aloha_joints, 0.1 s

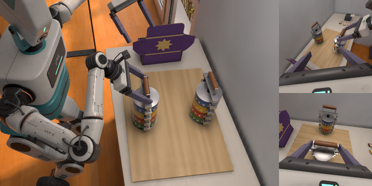R joints 90 26 -67 119 -123 99 71, 510 -41 253, 69 15 -71, 21 -98 1, 111. L joints 91 64 -47 120 -82 82 19, 461 183 350, 56 -48 -67, -65 -76 0, 128. Torso joints 278. Base. Camera 529 -725 1176, -4 58 -81, 99 10 2
[1.583, 1.112, -0.818, 2.089, -1.431, 1.434, 0.337, 1.00, 1.577, 0.455, -1.177, 2.076, -2.155, 1.729, 1.236, 0.87, 0.278, 0.000, 0.000, 0.000]

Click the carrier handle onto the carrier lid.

[1.586, 1.110, -0.817, 2.087, -1.430, 1.437, 0.338, 1.00, 1.625, 0.463, -1.157, 2.108, -2.093, 1.762, 1.264, 0.87, 0.277, 0.000, 0.000, 0.000]
